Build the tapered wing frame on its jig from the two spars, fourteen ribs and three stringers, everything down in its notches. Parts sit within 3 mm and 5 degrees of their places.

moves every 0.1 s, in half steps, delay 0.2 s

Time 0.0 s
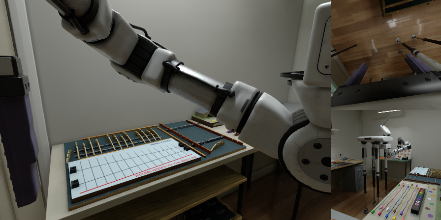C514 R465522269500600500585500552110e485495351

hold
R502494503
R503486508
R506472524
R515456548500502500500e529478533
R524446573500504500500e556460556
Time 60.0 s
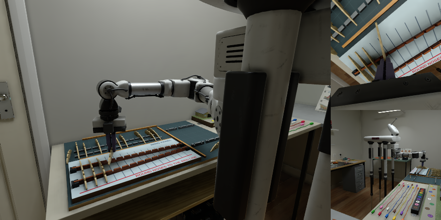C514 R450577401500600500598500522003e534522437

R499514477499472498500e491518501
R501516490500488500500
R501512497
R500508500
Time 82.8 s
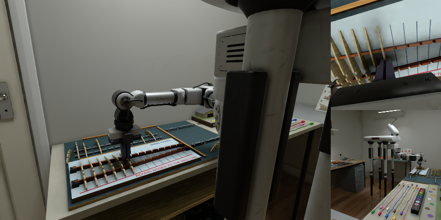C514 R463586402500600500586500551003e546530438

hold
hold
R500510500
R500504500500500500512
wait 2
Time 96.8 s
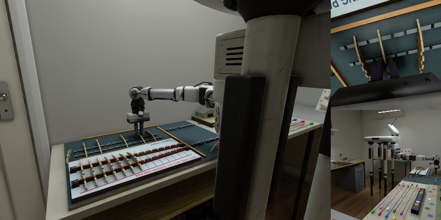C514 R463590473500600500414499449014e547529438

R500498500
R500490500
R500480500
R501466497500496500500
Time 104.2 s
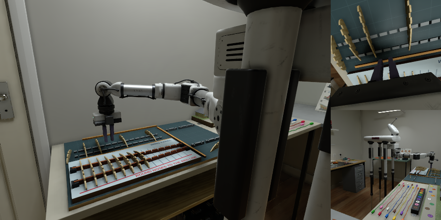C514 R434580436500600499585500552016e524527436

R462512525
R480510513
R493506507
hold
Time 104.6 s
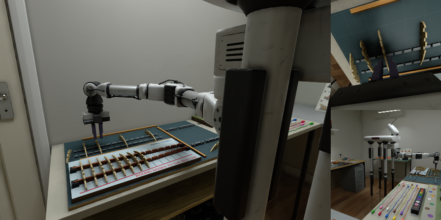C514 R420582444500600499585500552016e509527431

R500502500
hold
hold
hold
R500508500
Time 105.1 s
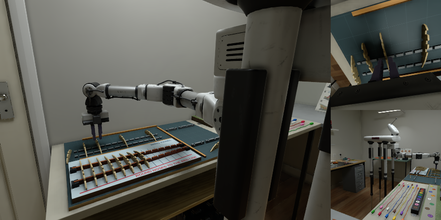C514 R419583445500600500585500552016e509527430

R500516500
R500526500
R500530500
R500526500e504524499
R500520500e500518500
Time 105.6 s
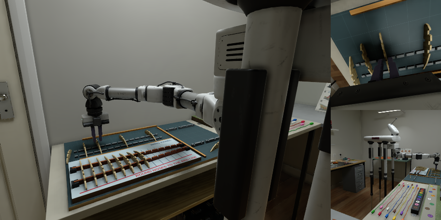C514 R419586445500600500585500552016e509529431

hold
R500502500500500500484
hold
hold
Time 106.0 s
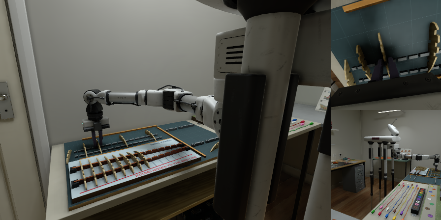C514 R419590445500600500585500552016e509532430

hold
hold
hold
R500498500
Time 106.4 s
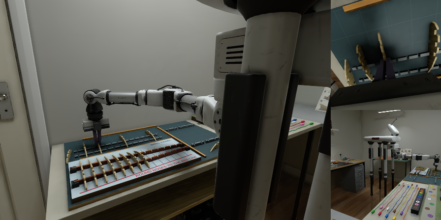C514 R419590445500600499585501552004e509532431

R500490500
R500480500500502500500
R503466498500504500500
R509454496500512500500
R521452491500530500500
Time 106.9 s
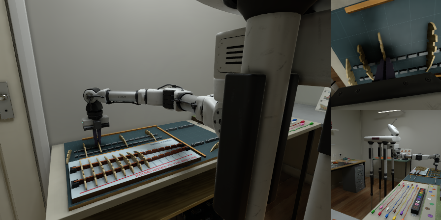C514 R419588445500600500586500551004e509531431

R534458482500548500500
R548472475500570500500
R561486469500586500500
R567496468498596501500
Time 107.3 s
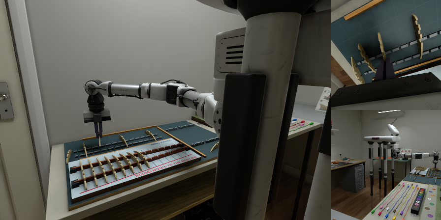C514 R423579443499600500595500532004e513526432

R569500467498598501500
R568502465500600500500e565508512
R568500465499600498500
R568500465497600499500
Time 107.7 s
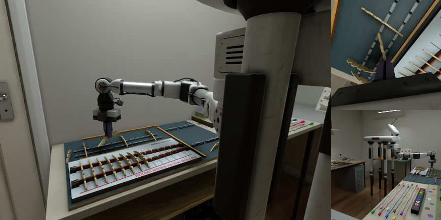C514 R437577436499600501594501466004e528525436

R569500467498600501500
R569500467500600500500
R568500465499598498500
R568502465497598499500
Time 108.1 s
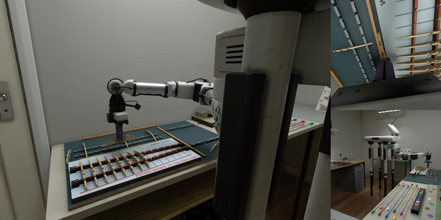C514 R452577429499600501547501411004e542526438

R569502467498600501500e561504494
R569500467499600498500
R566500466499596498500
R558502469499588498500
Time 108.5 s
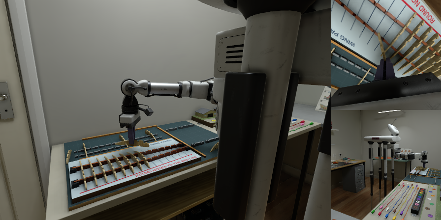C514 R467577421500600500475500403004e556525437

R550502474498574501500
R535508484500552500500
R521514491500530500500
R508516495499514498500
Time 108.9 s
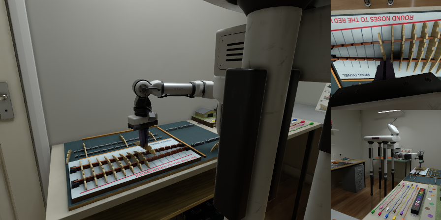C514 R479577415500600500422500437004e568524434

R502512499
R500506500
hold
hold
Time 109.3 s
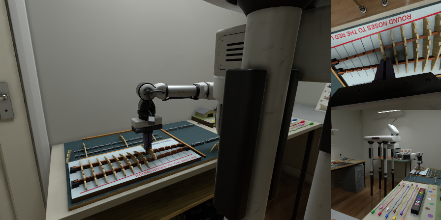C514 R482580413501600500414500449004e570525434

hold
R500502500
R500506500
R500510500
R500512500500498500500
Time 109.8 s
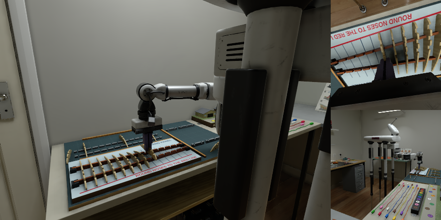C514 R482581413501600500414500449004e570525434

R500512500
R500510500
R500510500
R500514500
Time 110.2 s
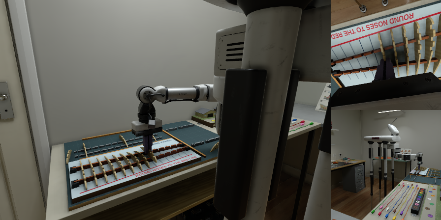C514 R482583413501600500414500448004e570526434

R500516500
R500514500
R500514500
R500516500
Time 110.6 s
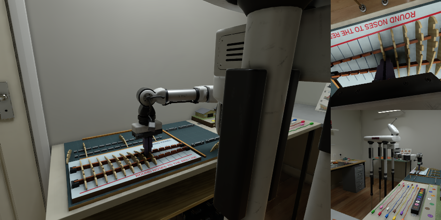C514 R482585413500600500414500448004e570527434

R500516500
R500518500
hold
R500518500
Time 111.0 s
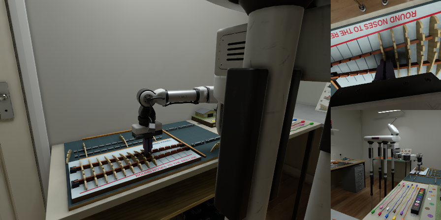C514 R482586413500600500414500448004e570528434

hold
hold
R500510500
R500504500500500500512
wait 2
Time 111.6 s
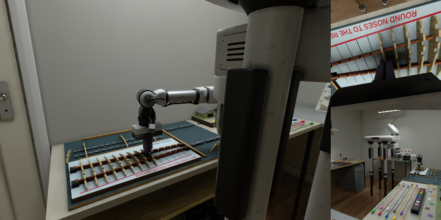C514 R482586413500600500414500448004e570528434

hold
hold
hold
R500498500
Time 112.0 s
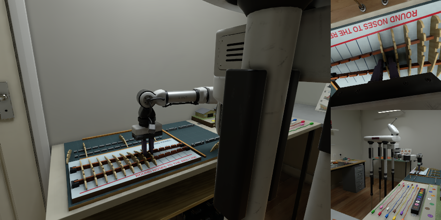C514 R482587413500600500414500448016e570528434

R500490500
R500482500
R498474501e500496500
R494470506
R483478521
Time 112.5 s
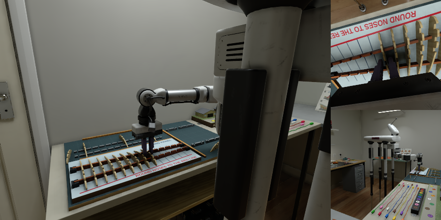C514 R482585413500600500414500448016e570527434

R470488539
R455496556
R443500571
R436500581
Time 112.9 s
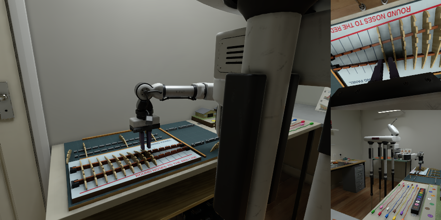C514 R479580418500600500414500448016e568526435

R433500584
R433500584
R433502584
R432502583
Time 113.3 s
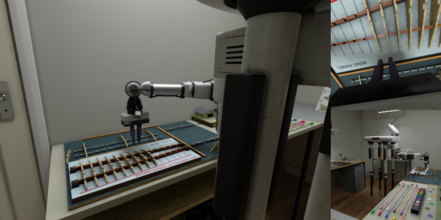C514 R466580434501600499414500448016e556525437

R436502581
R445506569
R459510554
R474512534
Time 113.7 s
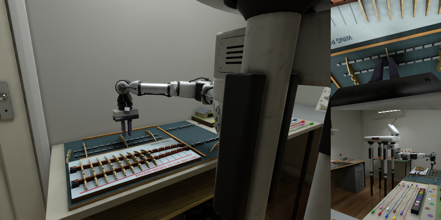C514 R451580452501600499414500448016e541525438

R487512516
hold
hold
R501500502
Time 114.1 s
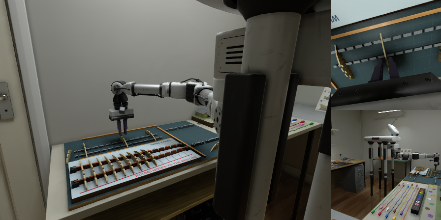C514 R445582459500600499415500448016e533526437

hold
R500502500
R499508498
R500514500
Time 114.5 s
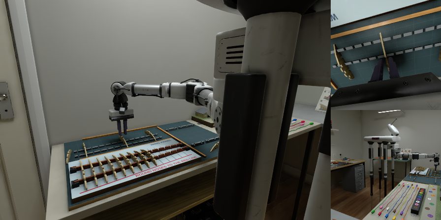C514 R445583460500600500414500448016e533526437

R500524500
R500530500
R500528500
R500520500
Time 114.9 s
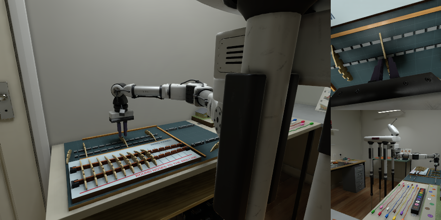C514 R445586460500600499414500448016e533527437

R500510500
R500504500500500500484
hold
hold
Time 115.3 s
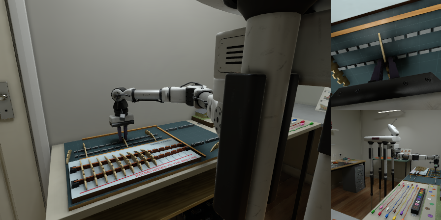C514 R445590460500600500414500448016e533530437

hold
R500498500
R500490500
R500478500
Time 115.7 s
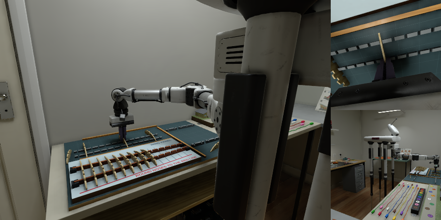C514 R445590460500600500414500448004e533530437

R503464498500496500500
R506456494500488500500e506488501
R515454486500470500500e516484502
R523460477500450500500e530480502
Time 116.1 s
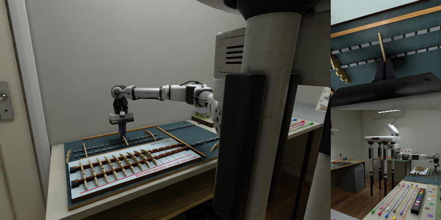C514 R445586459500600499415500447004e533527437

R536472467500430500500e543488503
R542484458499414498500e547498503
R545496456499406498500
R547502455499404498500
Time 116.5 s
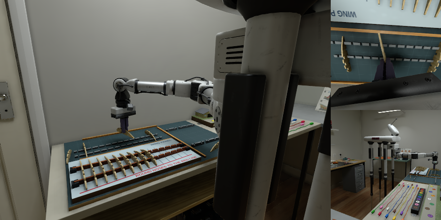C514 R450577455500600500438500421004e539524438

R547502455499402498500
R546500453499402498500
R546500453499402498500
R546500453498402501500
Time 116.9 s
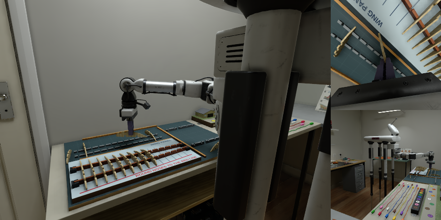C514 R460577445500600501505501400004e550525437

R547500455498402501500
R547500455499402498500e545512492
R547500455499402498500e542516491
R546500453499402498500
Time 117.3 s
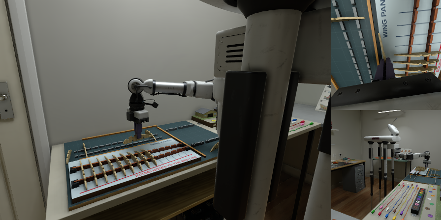C514 R470577435499600501570501429004e561525436

R547500455500402500500
R547502455499404498500
R541500461499414498500
R535502465499426498500
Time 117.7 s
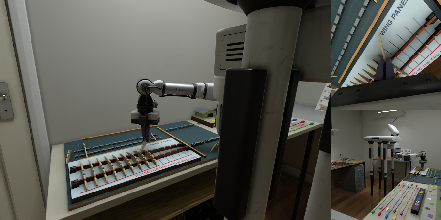C514 R480577425499600501600501494004e571528434

R524508475500448500500e523516492
R515514486500470500500
R506516494
R502514499500496500500
